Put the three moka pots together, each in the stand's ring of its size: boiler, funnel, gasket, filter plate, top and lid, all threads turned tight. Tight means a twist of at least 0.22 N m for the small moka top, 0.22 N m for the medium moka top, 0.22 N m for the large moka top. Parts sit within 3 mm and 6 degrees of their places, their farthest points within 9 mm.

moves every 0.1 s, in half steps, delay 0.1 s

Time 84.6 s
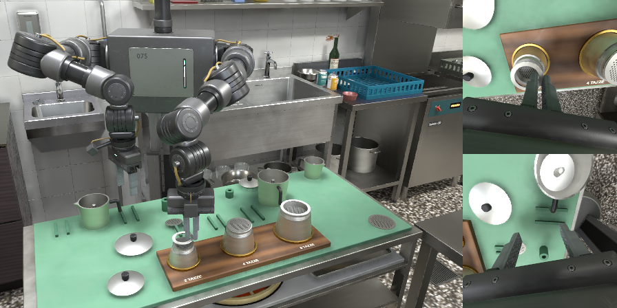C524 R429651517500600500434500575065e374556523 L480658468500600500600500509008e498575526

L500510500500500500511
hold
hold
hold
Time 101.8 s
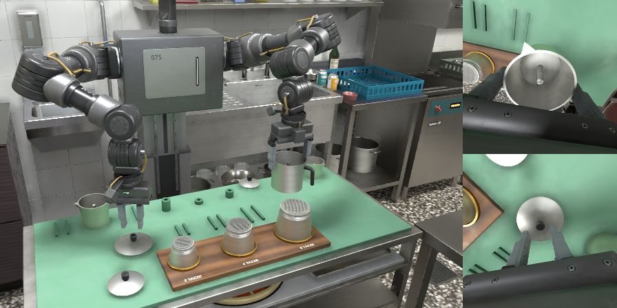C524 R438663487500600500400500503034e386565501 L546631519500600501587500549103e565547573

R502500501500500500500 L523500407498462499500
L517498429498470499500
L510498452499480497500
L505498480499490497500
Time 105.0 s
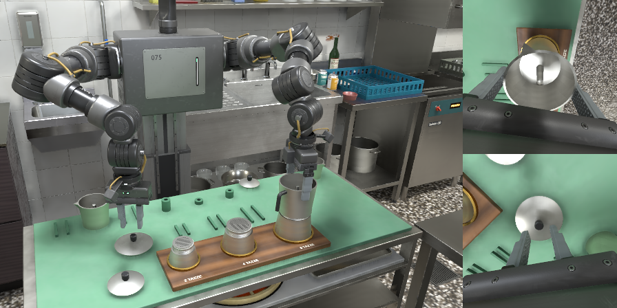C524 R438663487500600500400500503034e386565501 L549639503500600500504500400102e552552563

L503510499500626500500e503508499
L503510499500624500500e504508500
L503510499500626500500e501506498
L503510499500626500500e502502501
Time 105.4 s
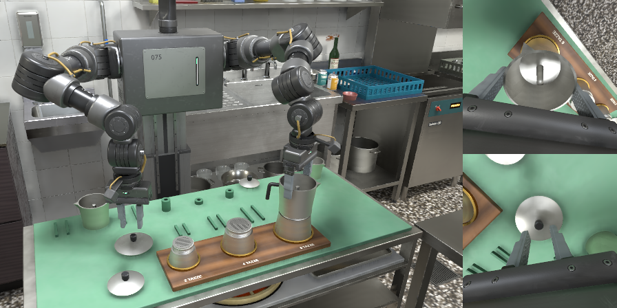C524 R438663487500600500400500503034e386565501 L549639503500600500429500430102e553552563

L503510499500628500500e502502501
L503510499500626500500e503504499
L503510499500624500500e503504499
L501510498500626500500e501506498
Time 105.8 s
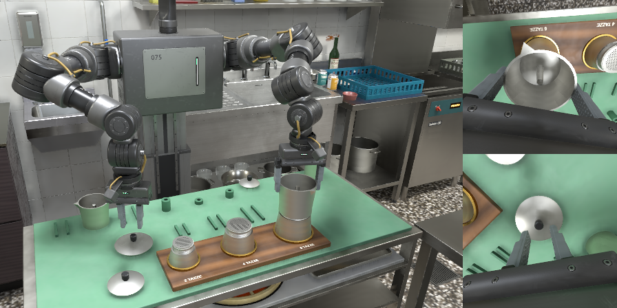C524 R438663487500600500400500503034e386565501 L550639503500600500400500506102e553552563

L501510498502626501500e500506500
L500510500502624501500e501510498
L500510500502624501500e503506502
L500510500502624501500e500502500
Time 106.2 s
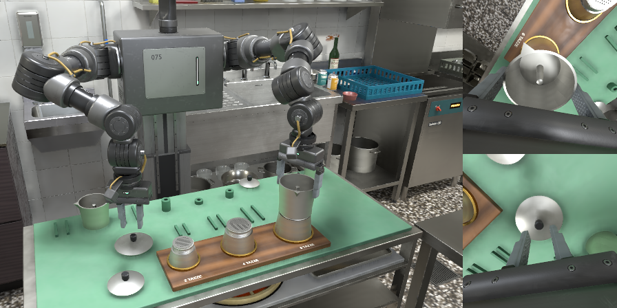C524 R438663487500600500400500503034e386565501 L550639503500600500437500578102e553552563

L500510500502628501500e495490501
L500510500502618501500e490484501
L500506500500580500500
L500502500500534500510
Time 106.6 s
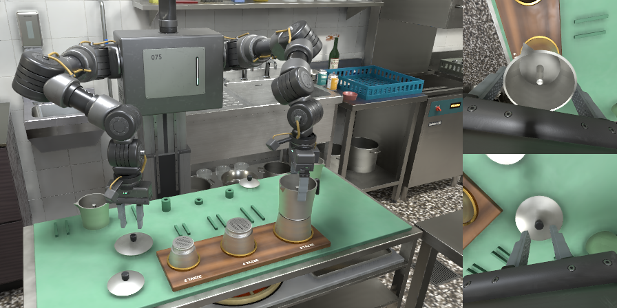C524 R438663487500600500400500503034e386565501 L550640503500600500512500599102e552549563

hold
hold
hold
L499494502500498500500
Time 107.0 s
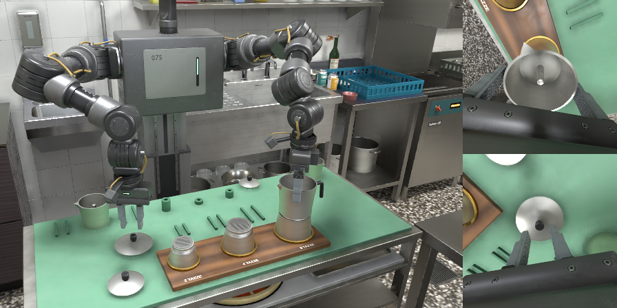C524 R438663487500600500400500503034e386565501 L550640502500600500519500598110e552549563

L499468502500484500500
L500446500500472500500
L500452500500476500500
hold
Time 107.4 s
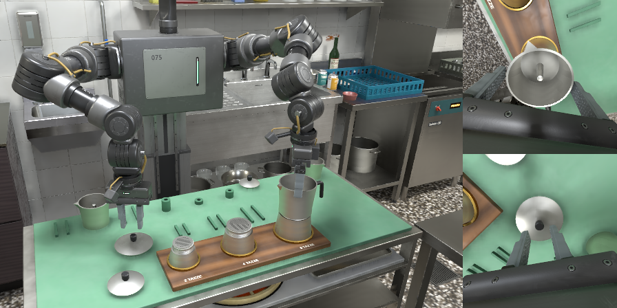C524 R438663487500600500400500503034e386565501 L550633503500600500508500600110e551545564

hold
hold
L503500499
hold
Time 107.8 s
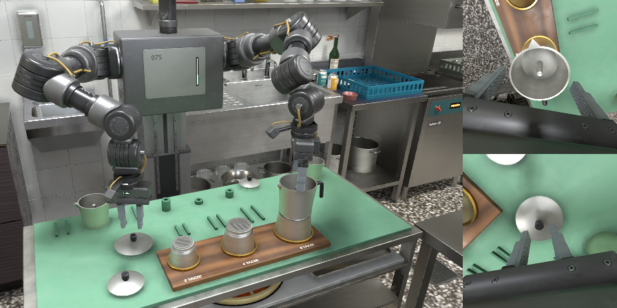C524 R438663487500600500400500503034e386565501 L550632503500600500505500600110e551545564

L500498500500476500481
L500500500500434500500
L500500500500398500500
L502502501500384500500
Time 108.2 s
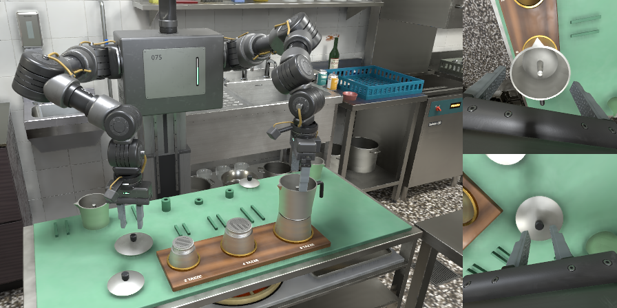C524 R438663487500600500400500503034e386565501 L550632503500600500479500598110e552547564

L500500500501382498500
L499502502503384499500e499516495
L499500502500384500500e499502497
L499500502500384500500e502498501
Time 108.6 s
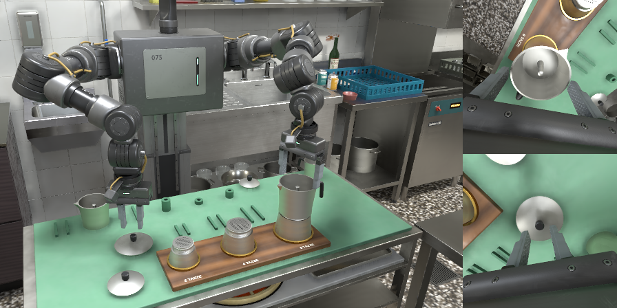C524 R438663487500600500400500503034e386565501 L550632503500600501416500554091e552550563

L500498500500384500500e500500500
L500500500500384500500e498498499
L500500500500382500500
L500500500501382498500e501500503
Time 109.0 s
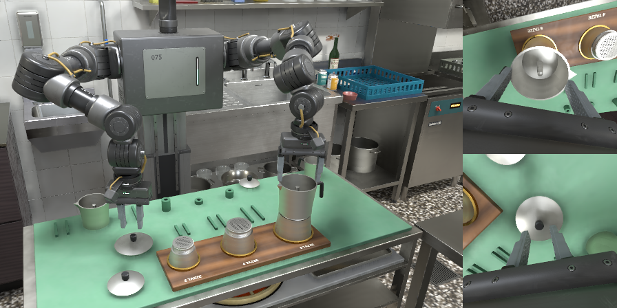C524 R438663487500600500400500503034e386565501 L550632503500600500402500479091e553550563

L500500500500382500500e500500500
L500498500501384498500e498494503
L499500502500382500500e500496500
L499500502500382500500
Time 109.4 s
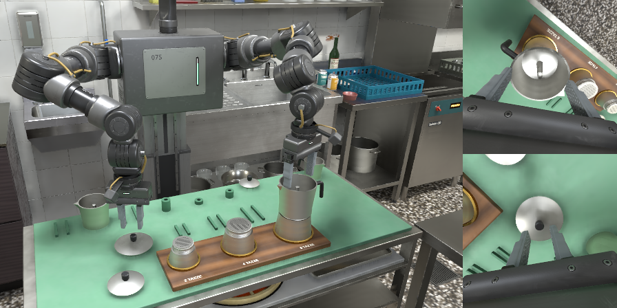C524 R438663487500600500400500503034e386565501 L550632503500600500446500416091e552550563

L502500501500382500500e501504498
L502500501500384500500e498498499
L500500500501384498500e496496500
L497500501501382498500e497498501
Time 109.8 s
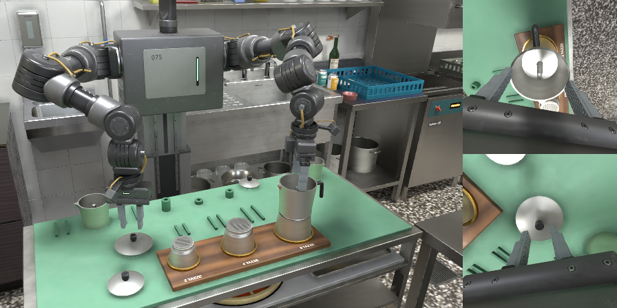C524 R438663487500600500400500503034e386565501 L550632503500600500521500402091e553550563

L499500502500384500500e498498499
L500500500500382500500
L502498501500384500500e499502497
L500500500500382500500e500498500
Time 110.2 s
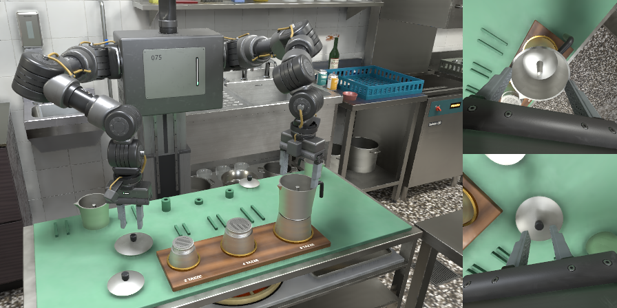C524 R438663487500600500400500503034e386565501 L550632503500600500584500446091e552551563

L500498500500384500500e499494502
L499500502500382500500e500500500
L500500500500380500500e500500500
L500500500500382500500
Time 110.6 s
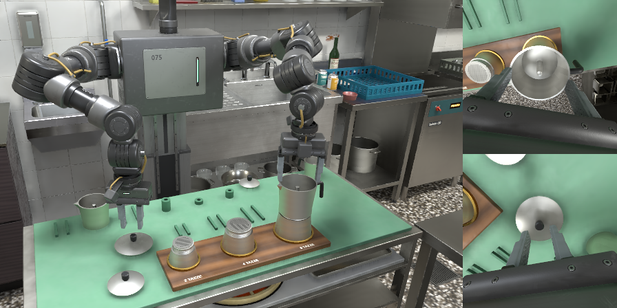C524 R438663487500600500400500503034e386565501 L550632503500600500598500521091e552550563

L500504500500406500500
L501514503500448500500
L502518501
L500520500
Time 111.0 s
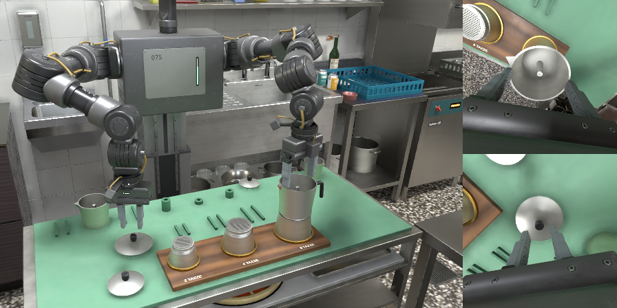C524 R438663487500600500400500503034e386565501 L550633503500600500574500567091e554553563

L500518500500526500500
L500520500500570500500e496490500
L500520500502608501500e495486501
L500520500502624501500
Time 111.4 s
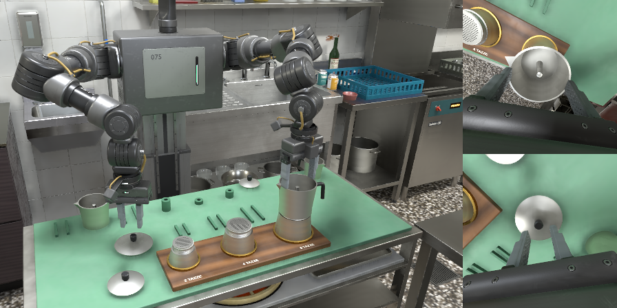C524 R438663488500600500400500503034e386565501 L550633503500600500589500545091e553550563

L500520500502628501500
L499520502502628501500e496494500
L499520502502626501500e500502500
L501520503502626501500e504512498
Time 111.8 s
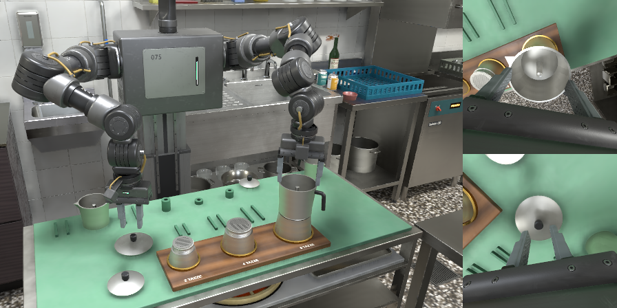C524 R438663488500600500400500503034e386565501 L550634502500600500593500464091e552548564

L501520503503626499500e503510499
L501520503503626499500e501510498
L501520503502626501500e503508499
L502520501502626501500e504510500
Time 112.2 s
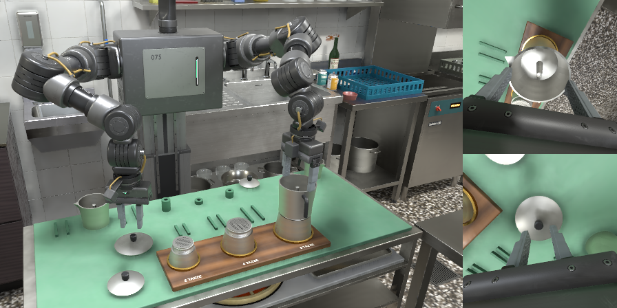C524 R438663487500600500400500503034e386565501 L549634502500600500537500407091e551548563

L503520502502628501500e504512498
L503520502502628501500e504514498
L503520502500626500500e505510499
L503520502500626500500e502508497
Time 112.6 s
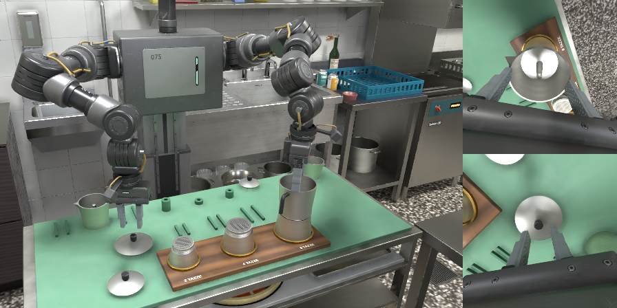C524 R438663487500600500400500503034e386565501 L549634503500600500456500410091e552548563

L504520500502626501500e501508498
L504520500502626501500e501508498
L504520500502626501500e504514498
L504520500500628500500e505512499
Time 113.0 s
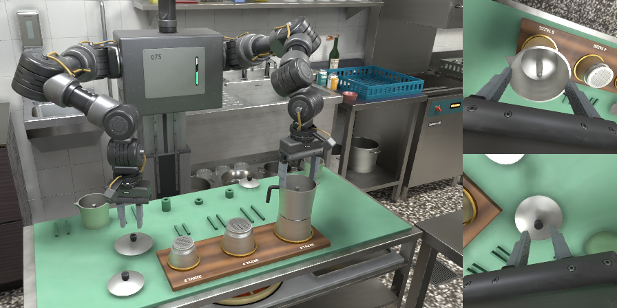C524 R438663488500600500400500503034e386565501 L549634503500600500404500472091e551548563

L504520500500626500500e504510498
L503520499500626500500e500508496
L503520499502626501500e500510496
L503520499502628501500e499506497
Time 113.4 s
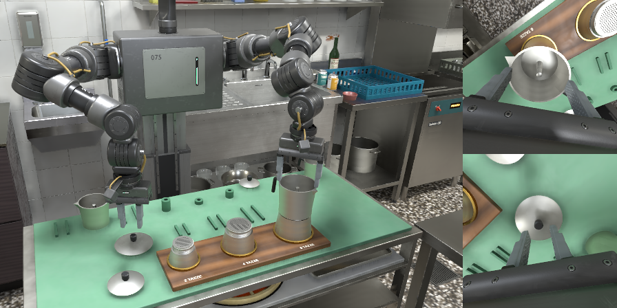C524 R438662488500600500400500503034e386565501 L549634503500600500415500552091e552548564

L503520499500626500500e503514495
L503520499500628500500e503506499
L501520498502626501500e497498501
L501520498502626501500
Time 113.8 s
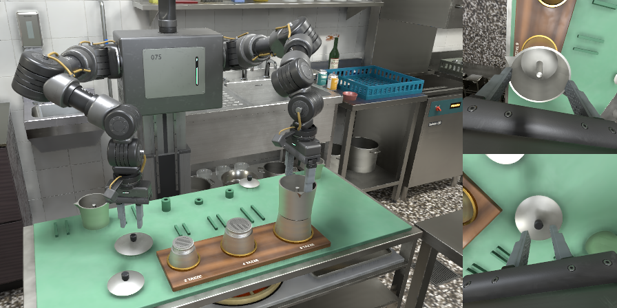C524 R438663488500600500400500503034e386565501 L550634503500600500482500598091e551547564

L501520498500602500500
L501520498500558500500
hold
L500520500502504501500
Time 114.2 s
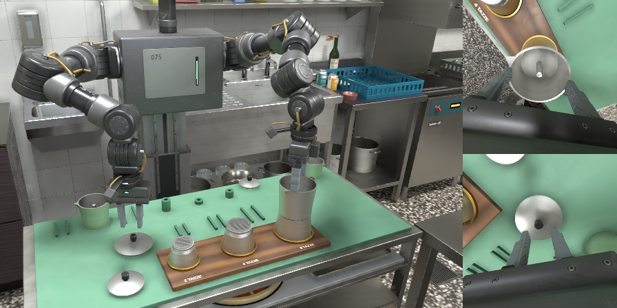C524 R438663488500600500400500503034e386565501 L550634503500600500536500593091e550545564

hold
hold
L500502500
L501490498502494501500
L501486498500460500500
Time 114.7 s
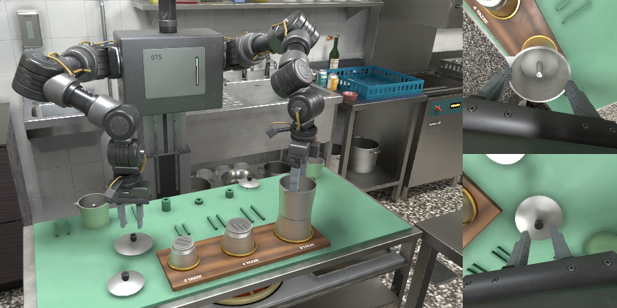C524 R438663487500600500400500503034e386565501 L550634503500600500536500593091e550544564

L500488500500420500500
L498494503500396500500
L499498502500390500500
L500502500501390498500
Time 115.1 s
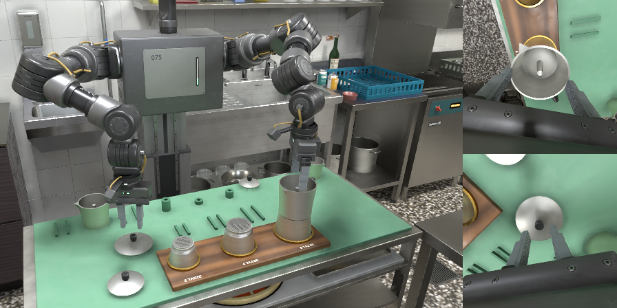C524 R438663487500600500400500503034e386565501 L550632503500600500476500597091e552547564

L501502498501388498500
L500502500500388500500
L500502500500396500500e506510501
L499512502500430500500
